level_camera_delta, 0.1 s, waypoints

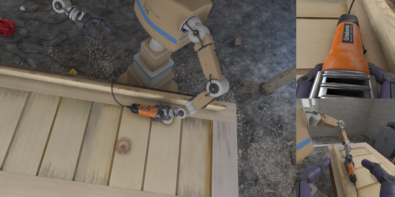R -137 899 697, 85 27 -46, -46 -6 -89, 64, tips 0 -41 146, 0 40 146. L 165 1361 440, -72 68 17, 16 -8 98, 49, tips 0 34 145, 0 -32 147. Camera 2216, 9 93 37, 100 -10 0

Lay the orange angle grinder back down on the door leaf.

R500500501500500500501t500500500i500500500 L500503500499500498486t500482495i500528489
